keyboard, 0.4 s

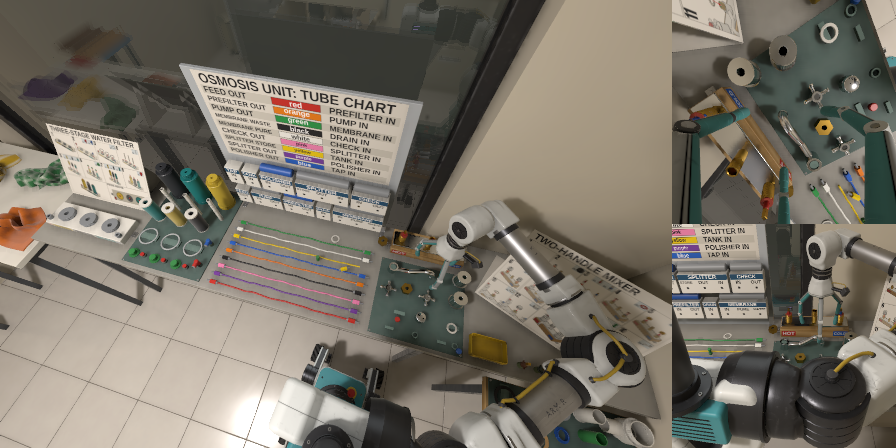R 331 875 343, 0 100 0, -97 0 -23, 122, tips 0 -65 199, 60 35 200, -59 34 200. Base. Camera 972, 0 86 51, 100 1 0

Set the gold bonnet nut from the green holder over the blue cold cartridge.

> a35 f10 s20 x34 thumb 0 16 0 index -13 -8 0 middle 13 -8 0
